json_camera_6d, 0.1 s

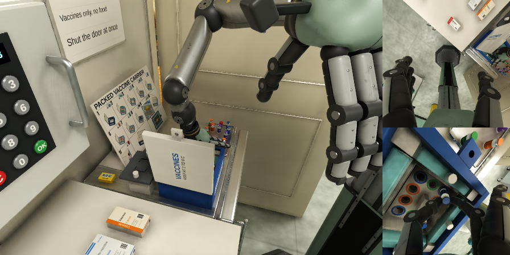R 47 115 853, 30 69 66, 84 -52 16, 13, tips 0 -16 145, 23 95 136, 0 14 147, -23 99 132. L 127 -10 260, 0 82 57, -31 -54 78, 126, tips 0 76 145, 23 -74 147, 0 -74 147, -23 -74 147. Base. Camera 665, 1 -82 -57
{"right": {"position": [0.047, 0.115, 0.853], "rotation": [-0.452, -0.501, 0.738, 0.839, -0.520, 0.161], "gripper": 0.013, "thumb": [0.000, -0.016, 0.145], "index": [0.023, 0.095, 0.136], "middle": [0.000, 0.014, 0.147], "ring": [-0.023, 0.099, 0.132]}, "left": {"position": [0.127, -0.010, 0.260], "rotation": [-0.951, 0.172, -0.256, -0.309, -0.540, 0.783], "gripper": 0.126, "thumb": [0.000, 0.076, 0.145], "index": [0.023, -0.074, 0.147], "middle": [0.000, -0.074, 0.147], "ring": [-0.023, -0.074, 0.147]}, "base": [0.000, 0.000, 0.000]}

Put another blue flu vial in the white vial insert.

{"right": {"position": [0.046, 0.118, 0.854], "rotation": [-0.452, -0.501, 0.738, 0.839, -0.520, 0.161], "gripper": 0.009, "thumb": [0.000, -0.015, 0.145], "index": [0.023, 0.099, 0.131], "middle": [0.000, 0.011, 0.147], "ring": [-0.023, 0.100, 0.132]}, "left": {"position": [0.127, -0.009, 0.260], "rotation": [-0.951, 0.172, -0.257, -0.309, -0.541, 0.782], "gripper": 0.126, "thumb": [0.000, 0.076, 0.145], "index": [0.023, -0.074, 0.147], "middle": [0.000, -0.074, 0.147], "ring": [-0.023, -0.074, 0.147]}, "base": [0.000, 0.000, 0.000]}
